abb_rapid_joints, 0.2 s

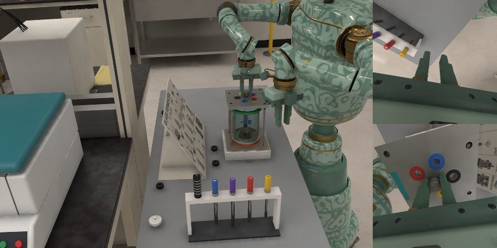R joints 100 14 -101 108 -116 95 -12, 370 -4 266, 0 0 -100, 97 -23 0, 21. L joints 85 74 -69 116 139 -128 7, 388 373 342, -1 1 -100, -99 -17 0, 20. Torso joints 398. Base. Camera 892 1385 982, -16 -85 -50, -97 22 -6
T_ROB_R: MoveAbsJ [100.5,13.9,-100.7,107.9,-115.6,95.1,-12.1], vmax, fine, tool0;
T_ROB_R: g_MoveTo 21.1;
T_ROB_L: MoveAbsJ [85.1,74.5,-69.2,116.0,138.5,-128.1,6.8], vmax, fine, tool0;
T_ROB_L: g_MoveTo 20.2;
Set_torso [397.8];
Set_base [0.0,0.0,0.0];

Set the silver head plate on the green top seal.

T_ROB_R: MoveAbsJ [100.8,14.0,-100.5,108.1,-115.4,95.3,-12.1], vmax, fine, tool0;
T_ROB_R: g_MoveTo 0.0;
T_ROB_L: MoveAbsJ [85.1,74.5,-69.2,116.1,138.5,-128.1,6.8], vmax, fine, tool0;
Set_base [0.1,-0.2,0.0];
